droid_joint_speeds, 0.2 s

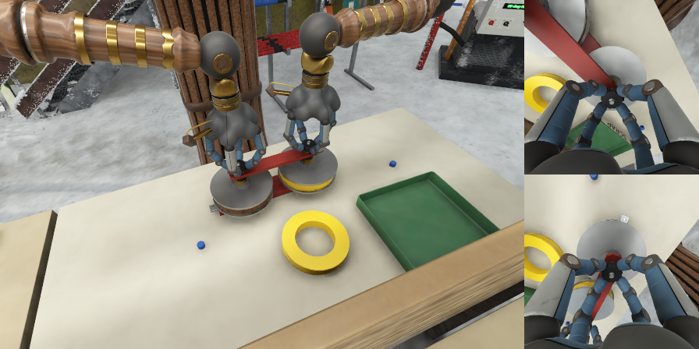R joints 39 92 -109 123 81 -73 -71, 530 -101 150, 0 0 -100, -92 39 0, 34, tips 0 -28 178, 28 0 178, 1 27 178, -27 0 177. L joints 44 75 -98 124 73 -92 84, 532 108 149, 0 0 -100, -100 -6 0, 34, tips 0 27 178, 27 1 178, 1 -27 178, -27 0 178. Torso joints 430. Base. Camera 1025 -192 627, -66 21 -73, 36 93 -6

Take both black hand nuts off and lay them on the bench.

[-0.02, 0.11, -0.05, 0.03, 0.01, 0.10, -1.71, 0.90, 0.000, 0.000, 0.000, 0.000, 0.000, 0.000, 0.000, 0.000, 0.000, 0.000, 0.000, 0.000, 0.02, -0.20, 0.14, -0.01, -0.06, -0.23, 1.73, 0.90, 0.000, 0.000, 0.000, 0.005, -0.005, 0.005, -0.006, -0.001, -0.001, -0.002, 0.009, 0.003, -0.008, 0.000, 0.000, 0.00]
